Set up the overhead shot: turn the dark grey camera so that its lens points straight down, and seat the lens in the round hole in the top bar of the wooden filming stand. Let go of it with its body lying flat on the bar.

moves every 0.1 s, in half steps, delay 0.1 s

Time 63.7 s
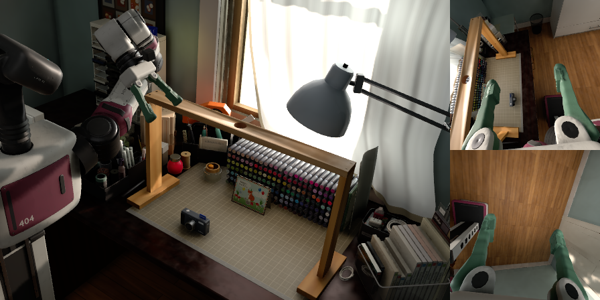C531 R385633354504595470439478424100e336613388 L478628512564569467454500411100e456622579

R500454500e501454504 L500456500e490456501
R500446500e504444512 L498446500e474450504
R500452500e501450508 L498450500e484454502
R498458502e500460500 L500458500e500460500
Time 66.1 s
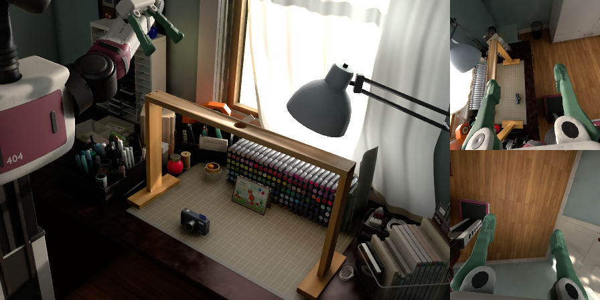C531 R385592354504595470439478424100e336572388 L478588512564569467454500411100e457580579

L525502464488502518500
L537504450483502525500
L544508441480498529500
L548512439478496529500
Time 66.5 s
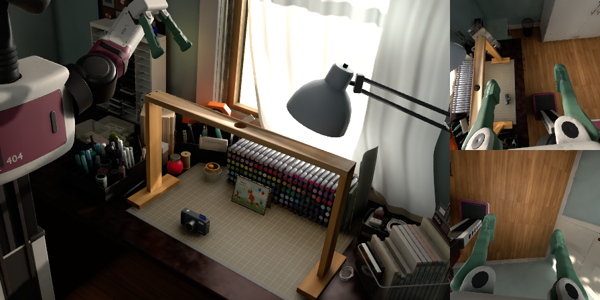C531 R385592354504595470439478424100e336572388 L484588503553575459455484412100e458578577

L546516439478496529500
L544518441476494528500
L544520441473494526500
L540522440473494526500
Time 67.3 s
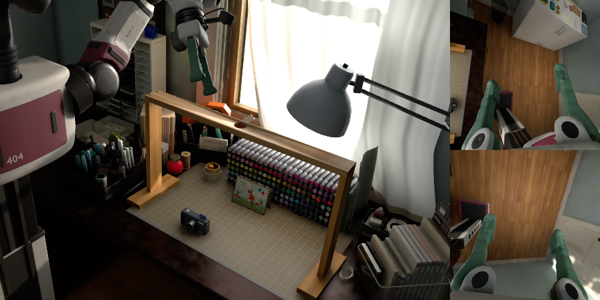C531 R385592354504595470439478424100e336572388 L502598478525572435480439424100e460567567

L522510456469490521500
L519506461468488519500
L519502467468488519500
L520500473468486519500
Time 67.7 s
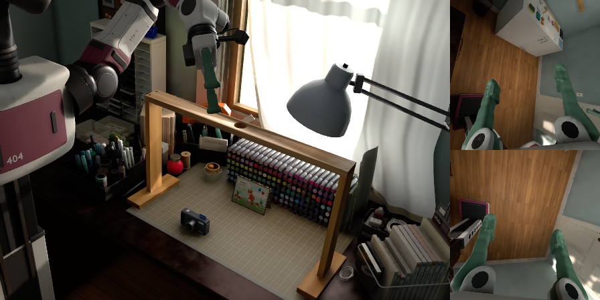C531 R385592354504595470439478424100e336572388 L506600470521561424494423437100e465568564

L523498480470484516500
L525498488472482516500
L525498494472480516500
L528500500474478516500
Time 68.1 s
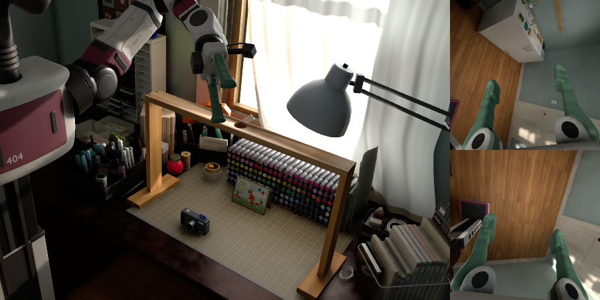C531 R385592354504595470439478424100e336572388 L512600465525544414514410458100e469572566

L531502504476478516500
L530506510476476518500
L530508514478476517500
L531514518482476517500e511548521
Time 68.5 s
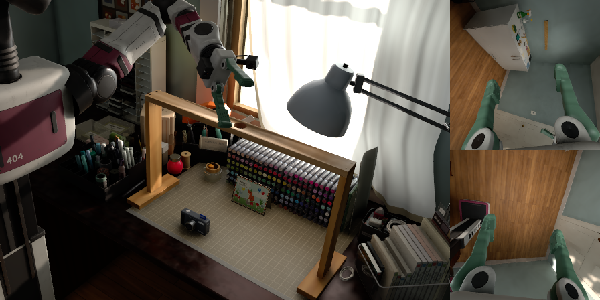C531 R385592354504595470439478424100e336572388 L518601466535531412531407480100e472580570

L529522520486476518500e511552523
L526532527489476520500
Re500500498 L528536528489474522500e513564518
L529546530491472523500e510564515
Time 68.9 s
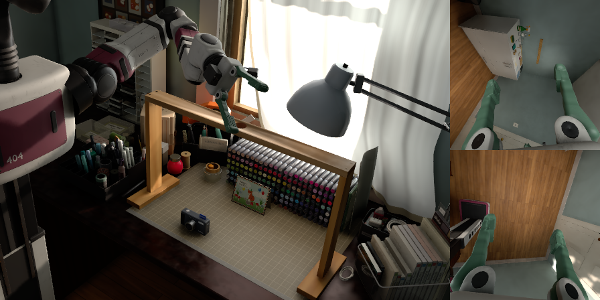C531 R385592354504595470439478424100e336572387 L524605471545527415545411495100e474592574

L527554532494472525500e503546508
L527558532498472527500e493486505
L525564533500474526500e487446492
L523572531502476528500e493436481
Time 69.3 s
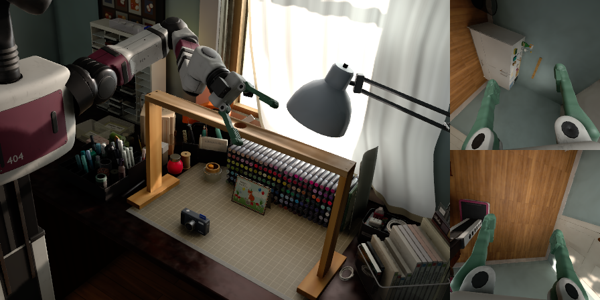C531 R385592354504595470439478424100e336572388 L531618479558534426562422512100e475600576

L520576529504478530500
L520578529506478529500
L520578529508478529500
L516564524508482525500
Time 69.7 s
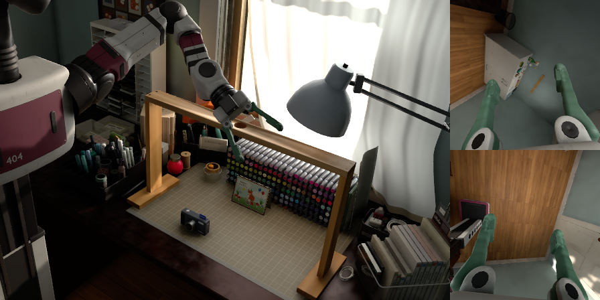C531 R385592354504595470439478424100e336572388 L535635486561549437574436522100e475587571

L510544517505486518500
L506534513504490514500
L504532512504490514500e512472460
L504532512504490514500e510464446
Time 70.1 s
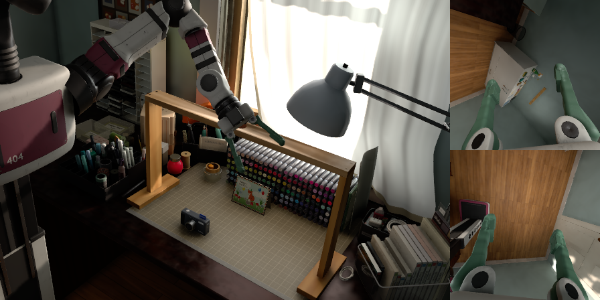C531 R385592354504595470439478424100e336572388 L537644489560558444579444527100e477580563

L503530510504492512500e511460436
L506530511503492510500e507466436
L506528513503492510500e506478445
L502526512504492512500e504484455
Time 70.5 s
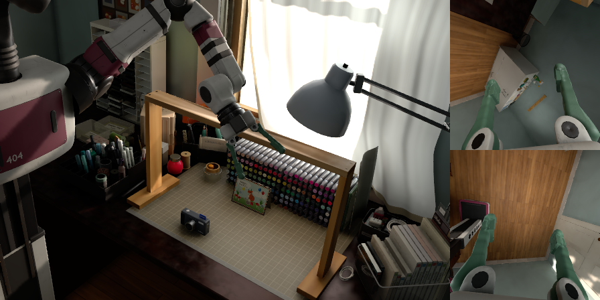C531 R385592354504595470439478424100e336572387 L538651492558564449581450530100e480573551

L500524512503492510500e505494465
L500524512503492508500
L499518508503494506500
hold
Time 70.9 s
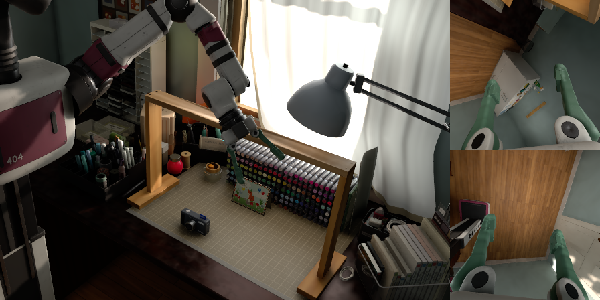C531 R385592354504595470439478424100e336572388 L539657495556569455583455534100e482571544

hold
hold
hold
L502500500498498500500
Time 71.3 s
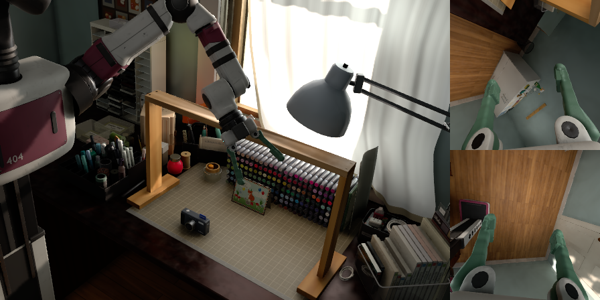C531 R385592354504595470439478424100e336572388 L539658495556570455583455534100e482571543

L506500499496494501500
L510500497496490501500e507506507
L510502499498488500500e506512511
L508502501498488500500e502514514
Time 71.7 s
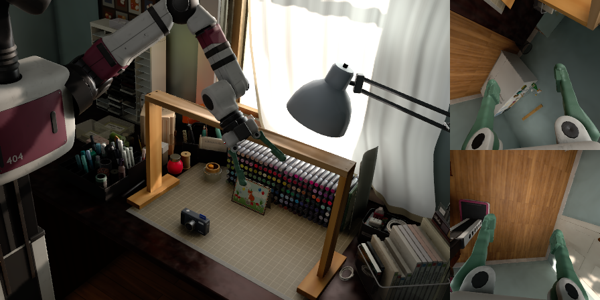C531 R385592354504595470439478424100e336572388 L540658494558569456581457539100e483572544

L506502501498488500500e502512514
L507500505498488500500
L507498507498488498500
L505492509497488496500
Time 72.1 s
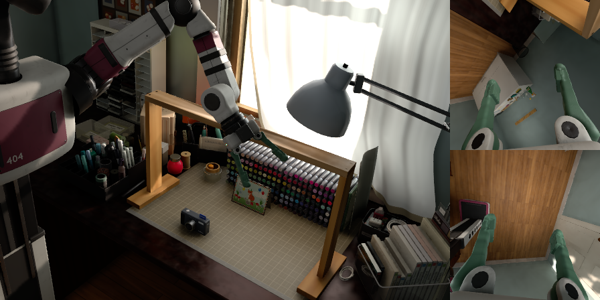C531 R385592354504595470439478424100e336572388 L542658495561569461578458546100e483574546

L506488513501486496500
L509484519503482495500
L508480525505482495500
L506476529507480495500
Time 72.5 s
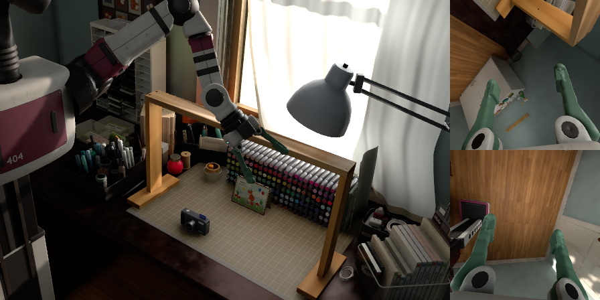C531 R385592354504595470439478424100e336572388 L543655498567568470570455555100e482575550

L505472536507478495500
L500470542510478499500
L495472547512476500500
L487476550515476504500
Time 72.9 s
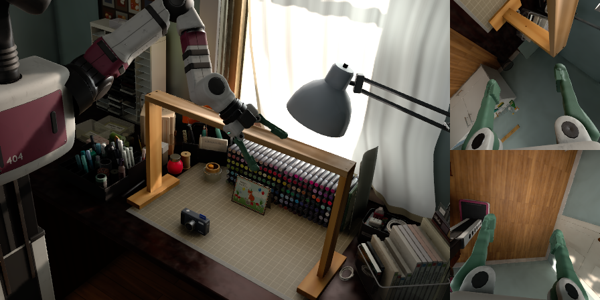C531 R385592354504595470439478424100e336572388 L544649506572568485560450563100e479575556

L481478553516478510500
L473484550514480516500
L466494545511482521500
L461508538506488527500
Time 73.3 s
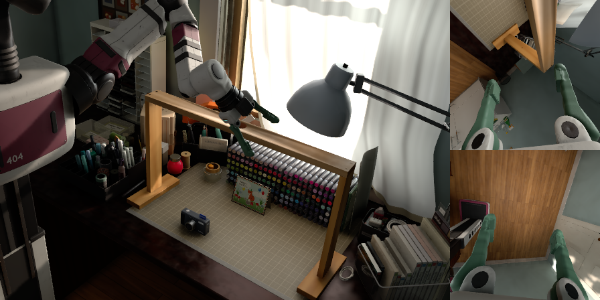C531 R385592354504595470439478424100e336572388 L540645516568573502555448566100e475576563

L458522530503492532500
L458538518495496533500
L463550507489498534500
L468566503483498533500
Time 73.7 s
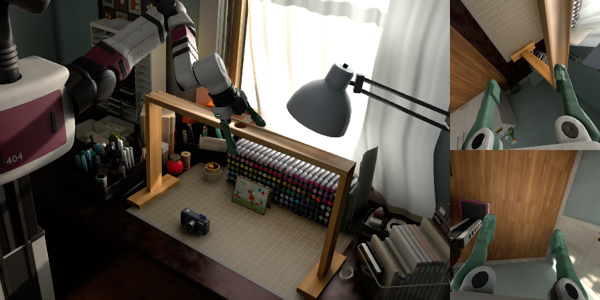C531 R385592354504595470439478424100e336572388 L529652522547588504562464569100e474586572

L470578500480496529500e503548520
L468590505477496525500e496534513
L463596511477494524500e491540522
L458594518481494519500e484550527
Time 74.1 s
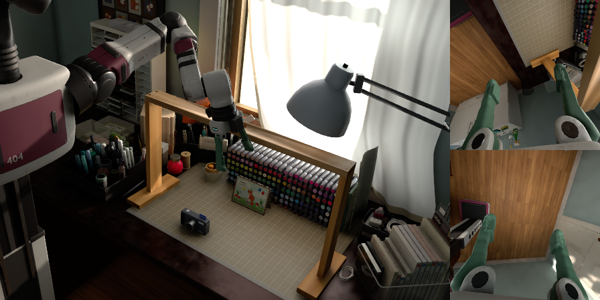C531 R385592354504595470439478424100e336572388 L523667523529596493566486574100e474596576

L453590523482494517500e473570534
L447586528486494514500e463572538
L444582532489494510500e453570535
L439578537491494507500e442566535
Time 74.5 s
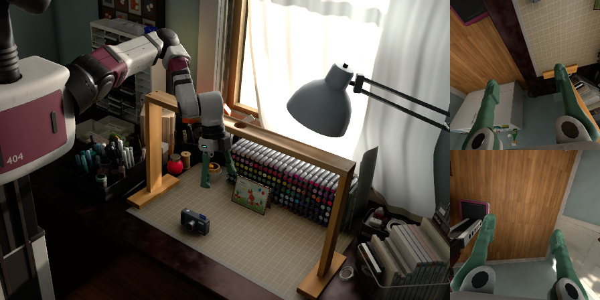C531 R385592354504595470439478424100e336572388 L512690528516597479563506578100e468610583

L437574541495496507500
L438572545501496504500
L445572550506498501500
L464576558514500500500
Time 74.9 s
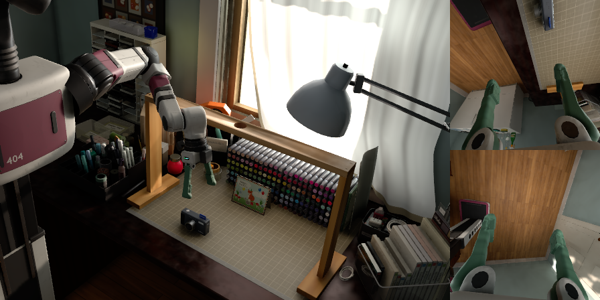C531 R385592354504595470439478424100e336572388 L498707538513597477560511579100e453626590

L484580559525500502500
L503580552530500510500
L518576542531498518500
L526564529529498522500
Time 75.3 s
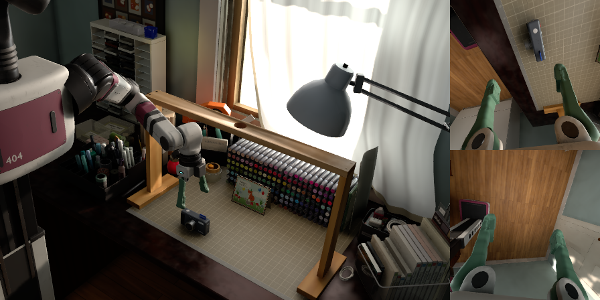C531 R385592355504595470439478424100e336572388 L495722549510599491560501580100e439651585

L525552521526500527500
L522540515524498529500
L520528511523496531500
L518514510521496531500
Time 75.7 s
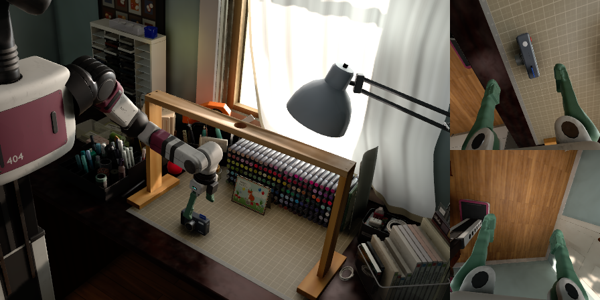C531 R385592354504595470439478424100e336572388 L499735554490599510559498581100e447668568

L516506510518494530500
L511500506515494522500
L507496503510496515500
L505496503505498507500
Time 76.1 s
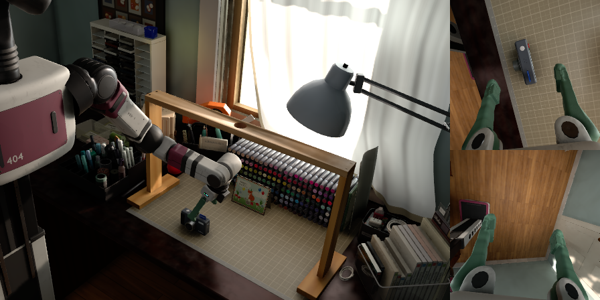C531 R385592354504595470439478424100e336572388 L502737556467592522556500583100e460673555

hold
L500498502
hold
hold
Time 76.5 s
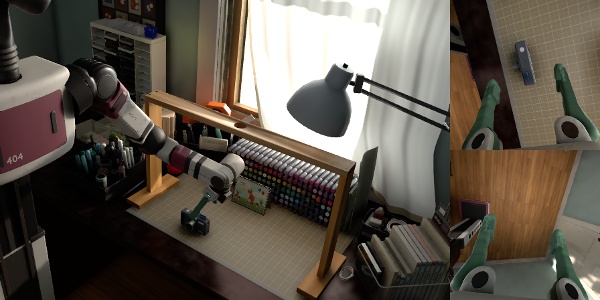C531 R385592354504595470439478424100e336572388 L502737557465591523556500583100e462673553

hold
L508522499500500500460
L512544498500500502460
L513552494500500500460
L513550494
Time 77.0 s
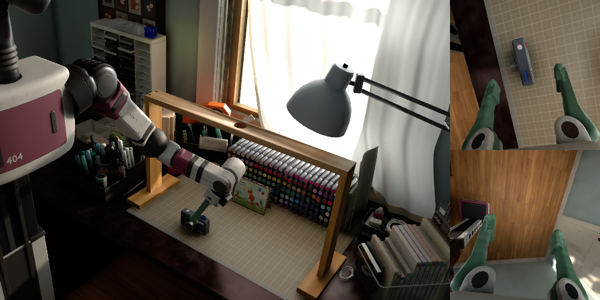C531 R385592354504595470439478424100e336572388 L503741557464590523555501583100e464674548

L509538495502502498460
L506522497502502500460
L502508498500500500466
L500502500
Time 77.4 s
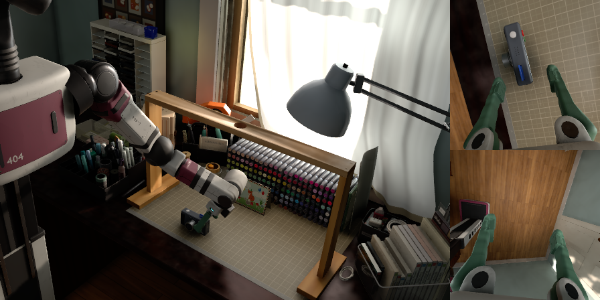C531 R385592354504595470439478424100e336572388 L505749556464590524556500583078e469674540

hold
hold
hold
hold
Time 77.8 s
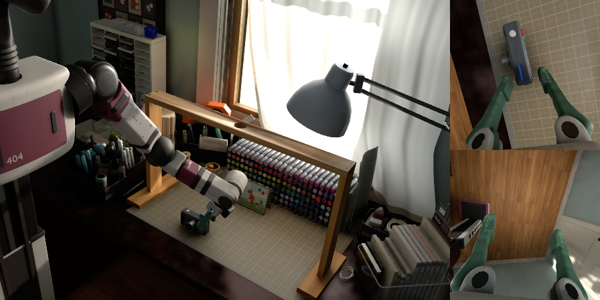C531 R385592354504595470439478424100e336572388 L506750556464590524556500583048e470674540

L500500500500500500460
L500500500500500500460
L500498500500500500460
L500498500500500500460
L500500500500500500460
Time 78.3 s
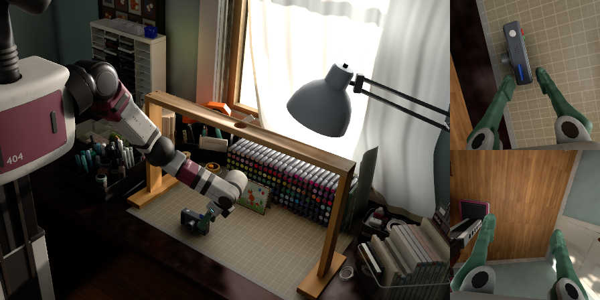C531 R385592354504595470439478424100e336572388 L506750555464590524556500583036e470674540

hold
hold
hold
hold
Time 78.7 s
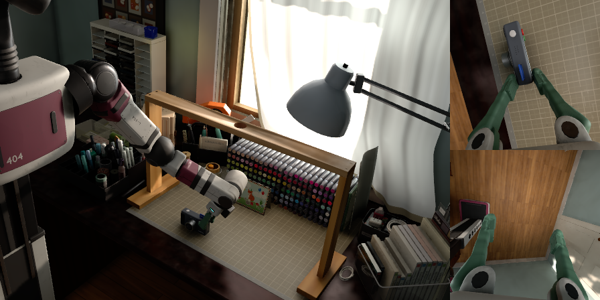C531 R385592354504595470439478424100e336572388 L506750555464590524556500583028e470674540

hold
hold
hold
L502490502506504497500
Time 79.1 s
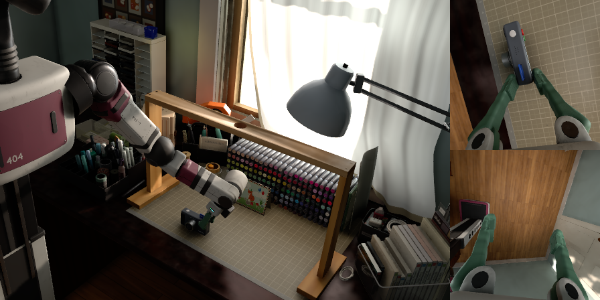C531 R385592354504595470439478424100e336572388 L506750555464590524556500583027e470674540

L504478501511508492500
L505466495516512488500
L510456484520518483500
L515450476519520479500
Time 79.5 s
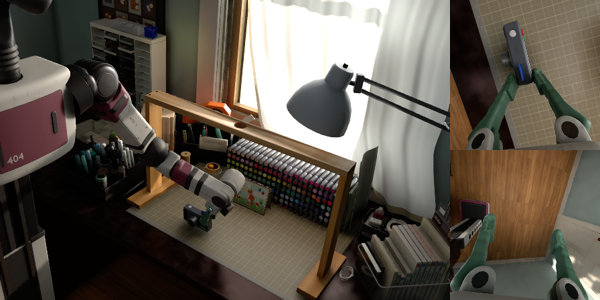C531 R386592355504595470439478424100e336572388 L507745555474590535561488578027e464676542

L520446469515520478500
L525444464513520476500
L529440461512520474500
L532432457512518472500
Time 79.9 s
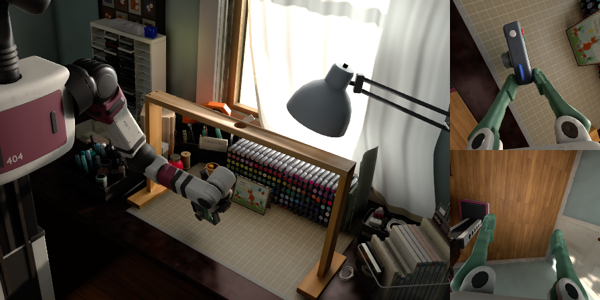C531 R385592354504595470439478424100e336572388 L512732547497588547569467565027e456680540

L534424455510516470500
L532418453510516470500
L531414451510514470500
L529410451508512471500
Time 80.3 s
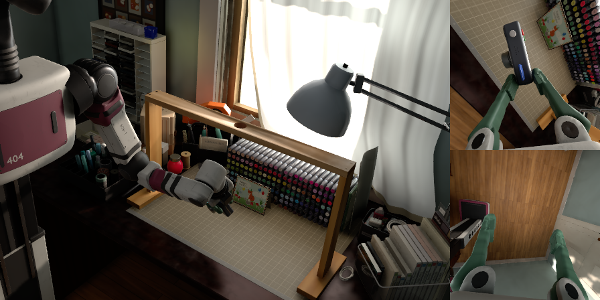C531 R385592354504595470439478424100e336572388 L519715537523582552566447553027e453683534

L528408454506510471500
L524406454504510471500
L522406454502508471500
L518404457502508473500
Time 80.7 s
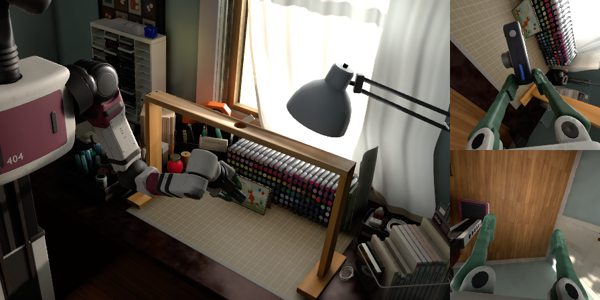C531 R385592354504595470439478424100e336572388 L525695527544573552557432546027e454684524

L514402458502510473500
L510402460502510471500
L507400465504510471500
L502398471506512471500
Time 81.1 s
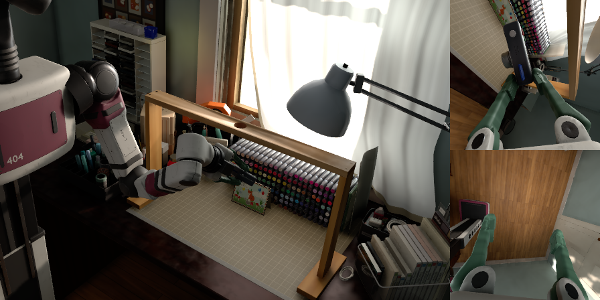C531 R385592354504595470439478424100e336572388 L528673518562561549544421542027e457683513

L499396480508512471500
L496404501512508470500
L493414519518506469500
L492432542522502471500
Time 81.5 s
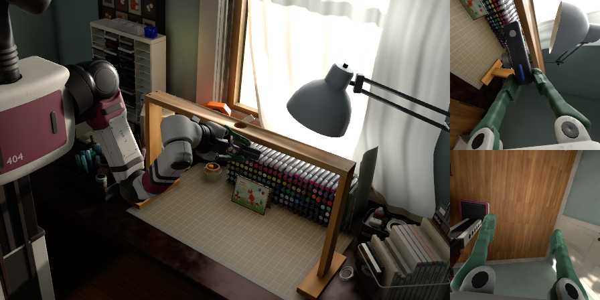C531 R385592354504595470439478424100e336572388 L527652515577542548528410533027e459680504

L493454564524498472500
L494474584527496474500
L494488596525494476500
L494498600524498482500
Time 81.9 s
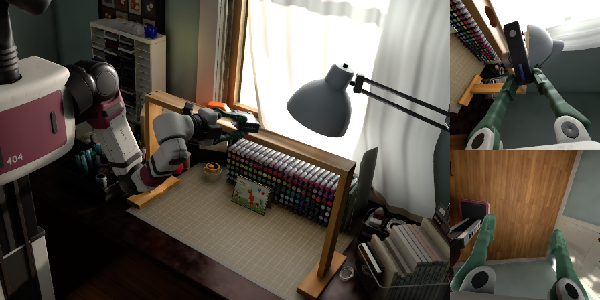C531 R385592354504595470439479424100e336572388 L526643530583516554509402515027e456683517

L496506596522502487500
L494510572515504492500
L494508545510504497500
L497504523
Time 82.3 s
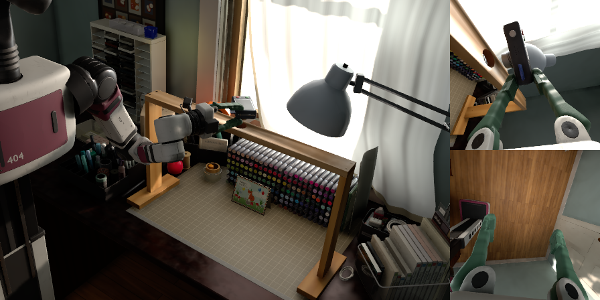C531 R385592355504595470439478424100e336572388 L525644549585501553501400501027e446679552

L499502508
L500502502
L500500500502500500500
hold
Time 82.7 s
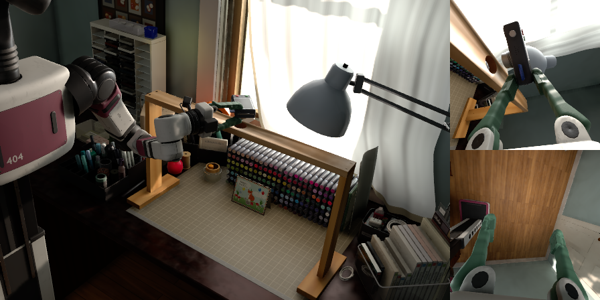C531 R385592354504595470439478424100e336572388 L525645550585500553500400500027e444675560

hold
hold
L500500500
hold
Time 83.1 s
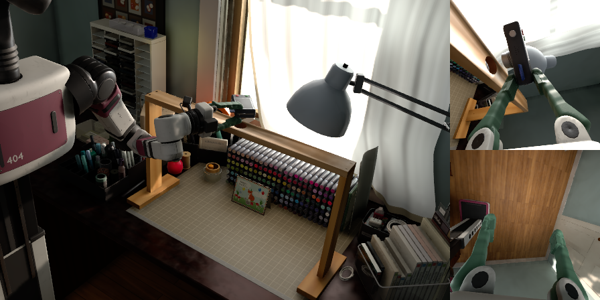C531 R385592355504595470439478424100e336572388 L525645551585500553500400500027e444675560

L500502498
L498516498
L496532499
L496530499
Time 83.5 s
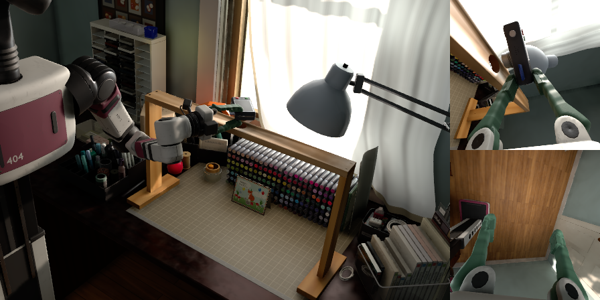C531 R385592354504595470439478424100e336572388 L525648550585500553500400500027e442676559

L496520501
L498514500
L500510500
L500506500
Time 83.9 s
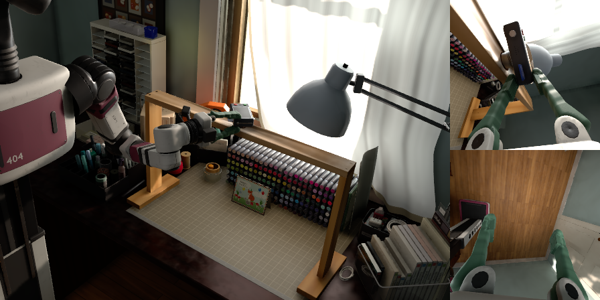C531 R385592354504595470439478424100e336572388 L524652550585500553500400500027e438678557

hold
hold
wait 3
L500496498
hold
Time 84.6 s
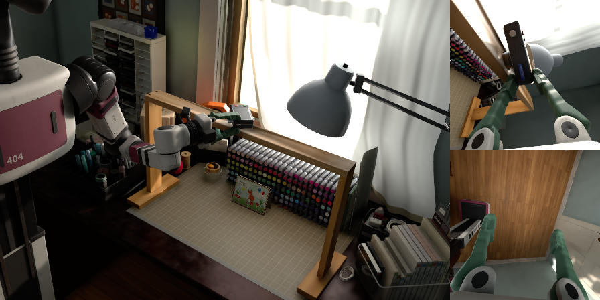C531 R385592354504595470439478424100e336572388 L524653551585500553500400500027e437678557

hold
hold
L498512500
L498524500
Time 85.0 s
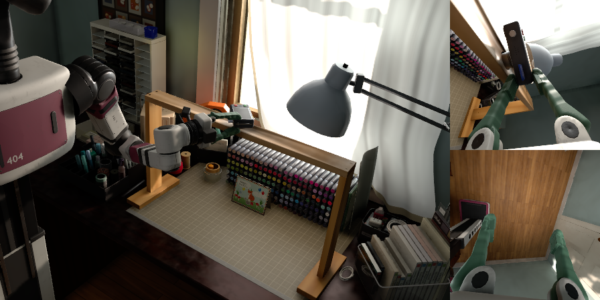C531 R385592354504595470439478424100e336572388 L524653550585500553500400500027e437678557

L500522500
L500514500
L498506500
hold
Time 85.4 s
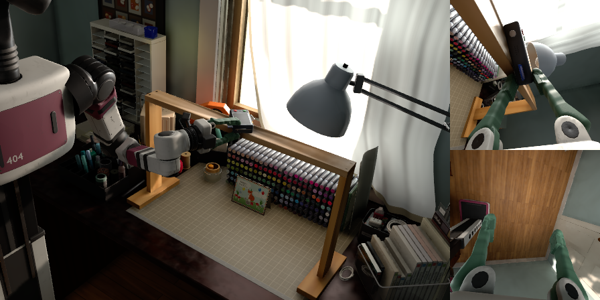C531 R385592354504595470439478424100e336572388 L524657550585500553500400499027e434679556

L500502500
hold
L500502500498500500540
L500502500498500500540
L500502500500500500540
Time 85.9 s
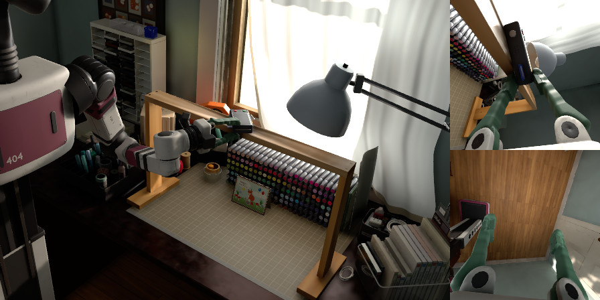C531 R385592354504595470439478424100e336572388 L524657550585500553500400499027e434679556

L500502500500500500540
L500500500498500500535
hold
L500500500500500500500
